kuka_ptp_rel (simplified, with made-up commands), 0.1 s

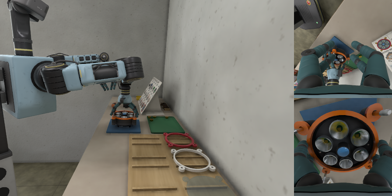R joints 103 37 -114 94 -81 74 113, 501 -164 81, 0 0 -100, -51 86 0, 112, tips 19 -81 122, 19 79 122, -19 79 123, -19 -81 122. L joints 98 19 -88 62 -74 89 38, 572 55 212, -2 -25 -97, 100 -10 0, 36, tips 18 26 130, 19 -26 131, -19 -26 131, -19 26 131. Torso joints 703. Base. Camera -219 -827 422, 80 55 -23, 58 -81 5

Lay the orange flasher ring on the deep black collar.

R: PTP_REL {A1 -0.03, A2 -0.02, A3 0.01, A4 -0.07, A5 0.01, A6 0.00, A7 -0.04}
L: PTP_REL {A1 -0.01, A2 -0.06, A3 0.00, A4 -0.12, A5 0.00, A6 0.01, A7 -0.05}
L: GRIP(36.4)
